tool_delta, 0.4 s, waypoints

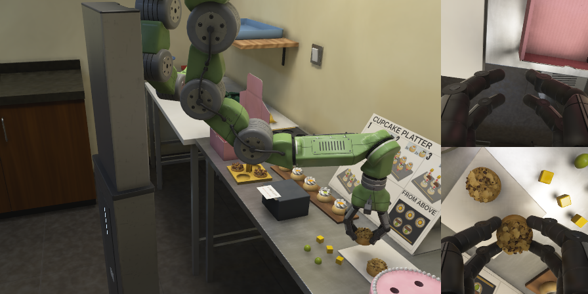R 396 651 919, 0 100 0, -92 1 39, 29, tips 19 -23 146, 18 23 146, -18 25 146, -18 -23 146. L -60 579 1684, 0 100 0, 45 0 -90, 24, tips 18 20 147, 18 -20 147, -18 -20 147, -18 20 146. Base. Camera 724, 1 40 92, 100 -2 0

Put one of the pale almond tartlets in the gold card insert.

R423622454499500503485t500507498i500488497m500490497r500514496 L500500500500500500501t500500500i500500500m500500500r500500500 B500500500
